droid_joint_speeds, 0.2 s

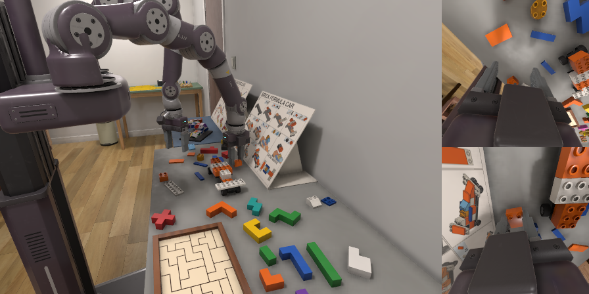R joints -21 81 12 55 1 32 109, 515 -14 35, -1 1 -100, -100 -3 1, 30. L joints -20 45 36 108 0 -9 54, 310 98 96, 0 0 -100, 56 -83 0, 71. Torso joints 846. Base. Camera 91 -806 447, 38 85 -37, 91 -42 -3

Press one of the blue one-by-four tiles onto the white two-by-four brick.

[0.00, -0.31, 0.06, 0.24, -0.01, 0.04, -0.34, 1.00, 0.00, 0.00, 0.00, 0.00, 0.00, 0.00, 0.00, 0.25, 0.000, 0.000, 0.000, 0.00]
